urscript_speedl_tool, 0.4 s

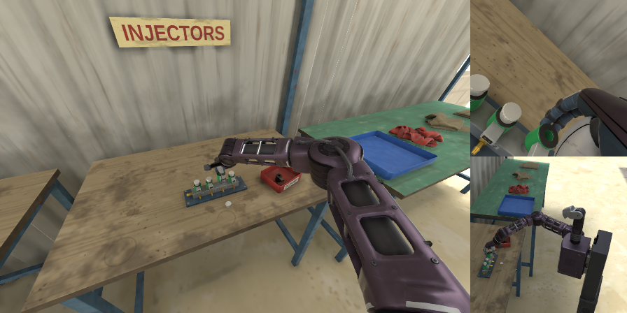R -57 452 491, 0 100 0, -36 0 93, 36, tips 11 14 105, 20 63 106, 5 63 105, -8 36 47, -19 35 43. Base. Camera 1390, 0 59 81, 100 0 0

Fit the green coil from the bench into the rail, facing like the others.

speedl(in_tool([0.000, 0.000, 0.047, 0.00, 0.00, 0.00]), a=5)
rq_move(187)
set_thumb([0.000, 0.000, 0.000])
set_index([0.000, 0.000, 0.000])
set_middle([0.000, 0.000, 0.000])
set_ring([0.000, 0.000, 0.000])
set_little([0.000, 0.000, 0.000])
set_base([0.000, 0.000, 0.000])
